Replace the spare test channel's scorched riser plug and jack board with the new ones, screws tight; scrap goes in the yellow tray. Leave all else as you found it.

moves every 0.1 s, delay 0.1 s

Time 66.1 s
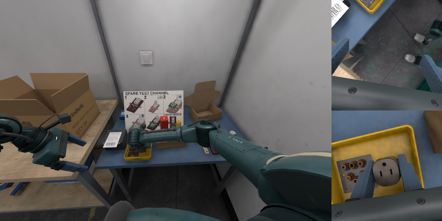C536 R463641356499590544600500504035e536575322 L422592311539589524553500415110e375575234

hold
hold
R500500500500500500511
hold
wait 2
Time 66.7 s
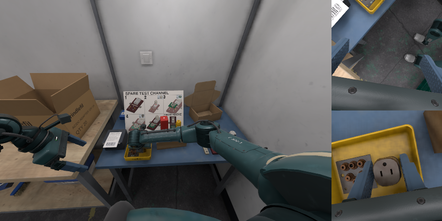C536 R463641356498590544600500504045e536575322 L422592311539589524553500415110e375575234

hold
hold
hold
hold
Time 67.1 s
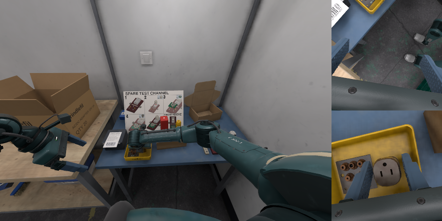C536 R463641356498590544600500504046e536575322 L422592311539589524553500415110e375575234

hold
R500485495e503491505
R501471489e506486508
R502468488e507487507
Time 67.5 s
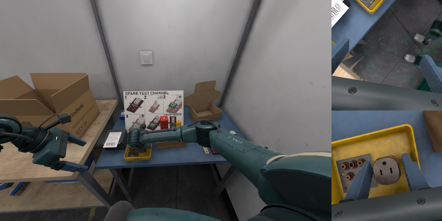C536 R463639355498590544600500504046e536573322 L422592311539589524553500415110e375575234

R505471490500500500512e508489506
R517476494
R532481499
R548486503
